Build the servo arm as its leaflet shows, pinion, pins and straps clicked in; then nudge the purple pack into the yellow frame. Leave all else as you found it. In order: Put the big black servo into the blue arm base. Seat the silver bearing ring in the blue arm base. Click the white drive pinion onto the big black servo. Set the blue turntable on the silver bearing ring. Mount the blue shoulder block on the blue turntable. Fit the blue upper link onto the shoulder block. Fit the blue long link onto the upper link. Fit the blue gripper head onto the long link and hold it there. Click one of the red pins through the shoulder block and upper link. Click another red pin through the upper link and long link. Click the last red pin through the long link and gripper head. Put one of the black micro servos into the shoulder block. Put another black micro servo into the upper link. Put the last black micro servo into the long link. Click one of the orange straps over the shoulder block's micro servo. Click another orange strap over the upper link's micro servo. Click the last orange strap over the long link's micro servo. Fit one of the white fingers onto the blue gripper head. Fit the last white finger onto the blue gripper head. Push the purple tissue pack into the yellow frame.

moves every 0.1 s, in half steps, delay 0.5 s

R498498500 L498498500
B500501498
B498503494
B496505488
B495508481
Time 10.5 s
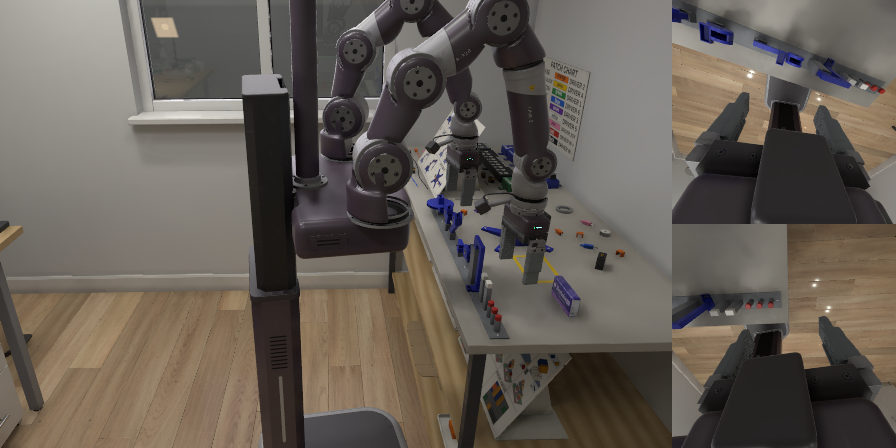C525 R593634486499600500516500401094e567512486 L580625566500600500516500401094e544509572

B494511475
R497498504 L497500504 B492514469
B491516463
B490519458
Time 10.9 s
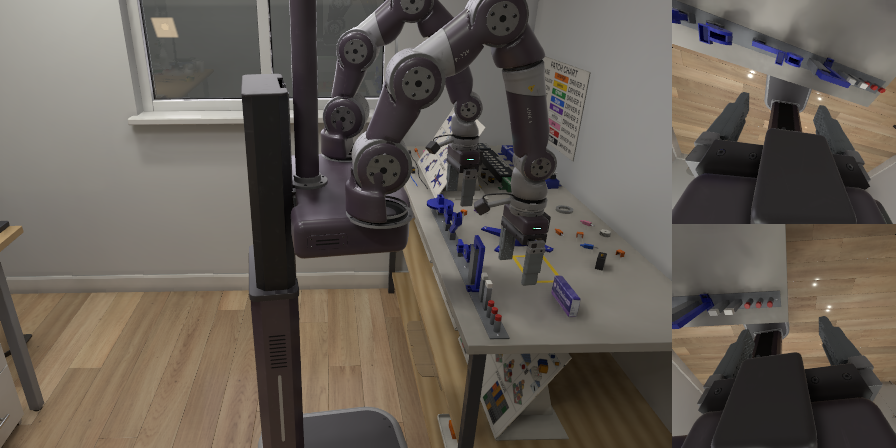C525 R591634485499600500514500401094e566512486 L580626565500600500514500401094e544509572

B488521453
L498498502 B487523447
B486525443
B485528438
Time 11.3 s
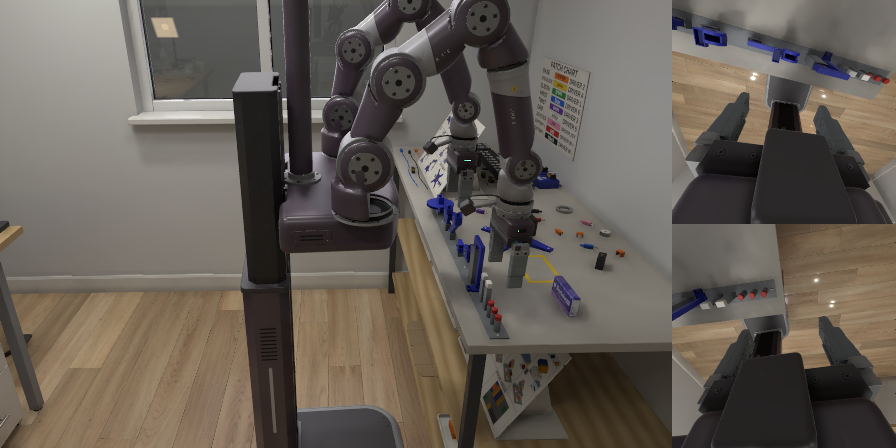C525 R584634483499600500506500400094e560512486 L579626563500600500507500400094e543509573

B484530434
B484531431
B483533427
B482534424
